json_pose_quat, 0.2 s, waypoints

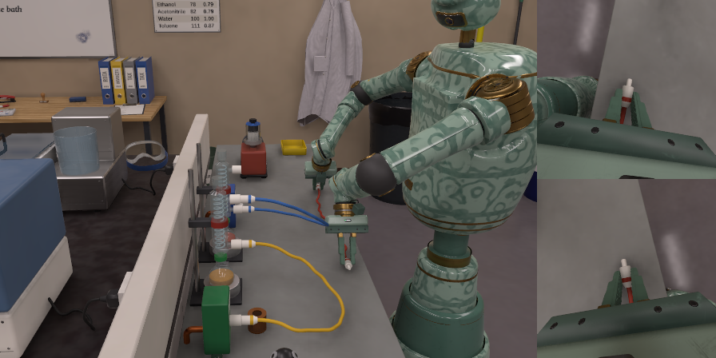R 339 -422 21, -2 -51 -86, -100 2 1, 16. L 335 118 22, 1 49 -87, 100 -3 0, 16. Base. Camera 603 1271 711, -4 -93 -36, -100 5 0
{"right": {"position": [0.339, -0.422, 0.021], "rotation": [0.190, 0.677, -0.688, 0.180], "gripper": 0.016}, "left": {"position": [0.335, 0.118, 0.022], "rotation": [0.177, -0.692, -0.676, -0.182], "gripper": 0.016}, "base": [0.000, 0.000, 0.000]}

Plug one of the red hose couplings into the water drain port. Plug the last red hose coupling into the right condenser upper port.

{"right": {"position": [0.341, -0.420, 0.058], "rotation": [0.186, 0.692, -0.673, 0.184], "gripper": 0.000}, "left": {"position": [0.336, 0.117, 0.061], "rotation": [0.173, -0.707, -0.660, -0.185], "gripper": 0.000}}
